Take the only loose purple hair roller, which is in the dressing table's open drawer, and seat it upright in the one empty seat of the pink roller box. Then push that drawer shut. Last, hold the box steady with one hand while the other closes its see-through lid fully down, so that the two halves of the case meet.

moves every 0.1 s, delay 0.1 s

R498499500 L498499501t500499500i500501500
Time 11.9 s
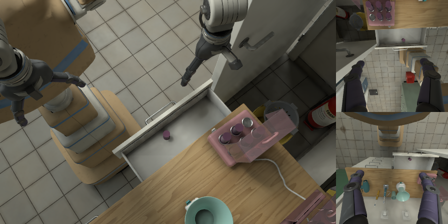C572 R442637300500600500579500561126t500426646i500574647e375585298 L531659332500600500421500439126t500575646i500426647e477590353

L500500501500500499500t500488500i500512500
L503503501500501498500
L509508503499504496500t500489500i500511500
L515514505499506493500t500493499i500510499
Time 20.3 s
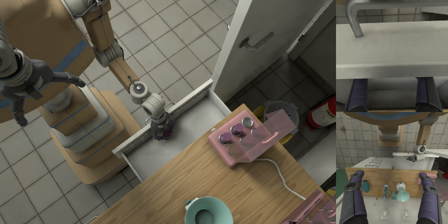C572 R441637300500600500579500561126t500426646i500574647e375585298 L503787317519595476579500562032t500525646i500476647e447721381

Lt500495500i500505500
Lt500498499i500504499
Lt500494498i500511497
Lt500490496i500517493
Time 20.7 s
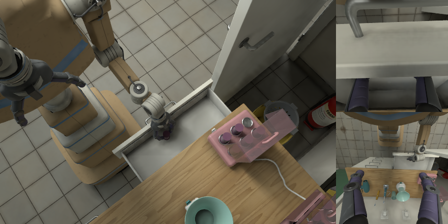C572 R441637300500600500579500561126t500426646i500574647e375585298 L503787317519595476579500562027t500522646i500478647e447721381

Lt500488496i500518493
Lt500487496i500518493
hold
hold
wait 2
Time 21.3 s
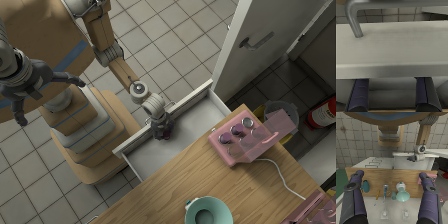C572 R441637300500600500579500561126t500426646i500574647e375585298 L503787317519595476579500562025t500521646i500480646e447721381

L499497500
hold
hold
L498497501
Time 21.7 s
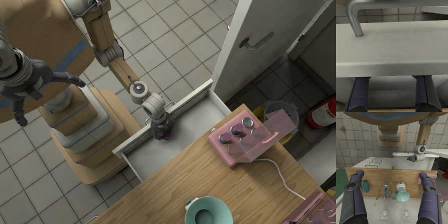C572 R441637300500600500579500561126t500426646i500574647e375585298 L503786316519595476579500562025t500521646i500480646e447721381

L498494501
L499489500
L499480500
L499471500
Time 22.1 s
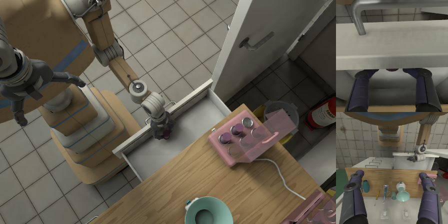C572 R441637300500600500579500561126t500426646i500574647e375585298 L503783317519595476579500562025t500521646i500480646e447721382

L499462500
L499454500
L499448500
L501445501500499500500
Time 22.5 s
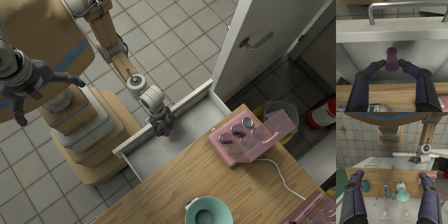C572 R441637300500600500579500561126t500426646i500574647e375585298 L503764317519595475579500562025t500521646i500480646e453721385

L509446503500496499500e533496497
L519450505500492497500e538494496
L529461507499487495500
L536474509499484494500
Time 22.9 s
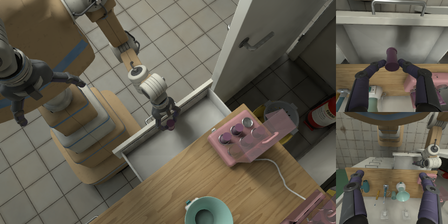C572 R442637300500600500579500561126t500426646i500574647e375585298 L509746318524594477573498568025t500521646i500480646e464720385

L540485510499483493500
L541491510499482493500
L541492509498482493500
L543490507497481493500
